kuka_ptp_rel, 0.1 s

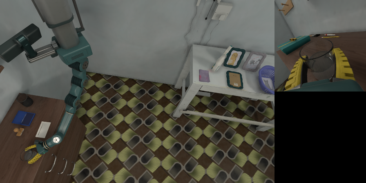R joints -31 19 25 19 -112 -36 -57, 604 243 51, 98 -4 -17, -4 -100 0, 72. Torso joints 347. Base. Camera 84 793 1294, -30 -40 -87, -83 55 3

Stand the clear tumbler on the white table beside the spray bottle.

PTP_REL {A1 -0.25, A2 -1.54, A3 2.60, A4 0.47, A5 2.23, A6 0.28, A7 -2.61}
GRIP(62.8)
